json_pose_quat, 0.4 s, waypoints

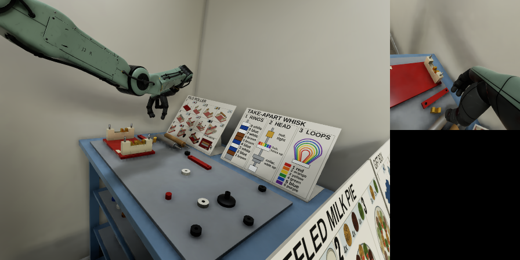R 694 334 162, 0 0 -100, -42 91 0, 45, tips 19 24 149, 30 88 150, 9 88 150, -13 48 80. Base. Camera 123 -541 370, 68 69 -25, 73 -68 13
{"arm": {"position": [0.694, 0.334, 0.162], "rotation": [0.002, -0.216, 0.976, 0.000], "gripper": 0.045, "thumb": [0.019, 0.024, 0.149], "index": [0.030, 0.088, 0.150], "middle": [0.009, 0.088, 0.150], "ring": [-0.013, 0.048, 0.080]}, "base": [0.000, 0.000, 0.000]}

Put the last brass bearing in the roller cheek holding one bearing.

{"arm": {"position": [0.694, 0.334, 0.069], "ring": [-0.013, 0.049, 0.080]}}
